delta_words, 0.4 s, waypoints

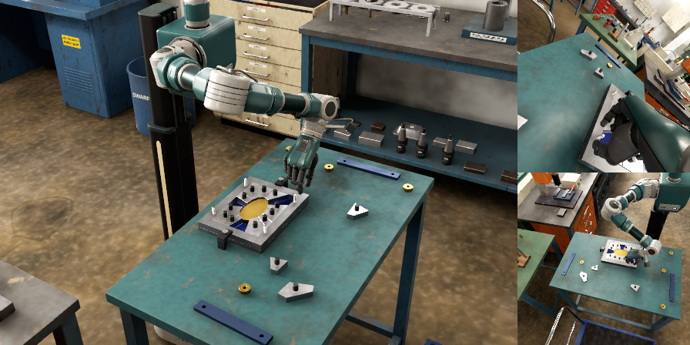R 102 909 1363, -2 100 0, -53 -1 -85, 15, tips 15 26 124, 15 68 126, 7 44 73, -10 41 64, -22 39 59. Base. Camera 993, -1 53 85, 100 3 0

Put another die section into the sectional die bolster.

R right 134 down 13 near 24 ccw 13 tipright 1 open 1t500500500i500499499m500500500r500499502l500500500 B500500500
